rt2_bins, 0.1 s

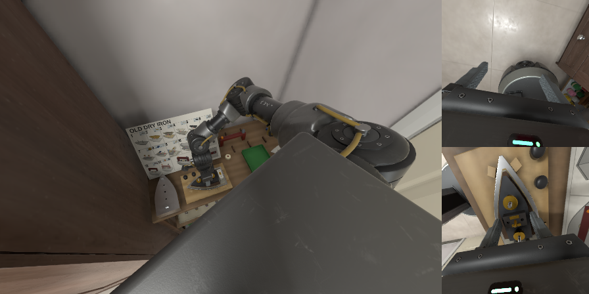R 408 -199 855, 0 0 -100, 94 -34 0, 60. L -57 452 570, 0 0 -100, 93 -36 0, 110. Base. Head -40 55. Camera 106 -46 1609, 44 -37 -82, -64 -77 0

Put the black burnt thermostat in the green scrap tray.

0 128 128 128 128 128 128 117 128 128 128 128 128 128 0 128 128 128 128 128
